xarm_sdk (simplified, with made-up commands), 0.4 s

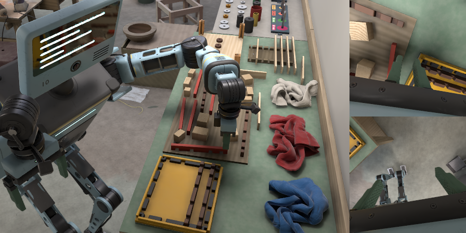R 414 -278 273, 0 0 -100, 0 -100 0, 110. L 585 284 93, 1 0 -100, 51 -86 1, 23. Base. Camera 999 -546 930, -47 62 -62, 80 60 -1
right.set_servo_cartesian([413.7, -277.7, 272.7, -179.9, 0.0, 0.0])
right.set_gripper_position(850)
left.set_servo_cartesian([585.4, 284.3, 93.1, 179.6, -0.4, 30.7])
left.set_gripper_position(180)
base.move(0.0, 0.0, 0.0)

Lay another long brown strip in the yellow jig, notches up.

right.set_servo_cartesian([413.7, -277.6, 272.5, -180.0, 0.0, 0.0])
left.set_servo_cartesian([581.7, 355.9, 93.1, 179.5, 0.1, 66.2])
base.move(0.0, 0.1, 0.0)
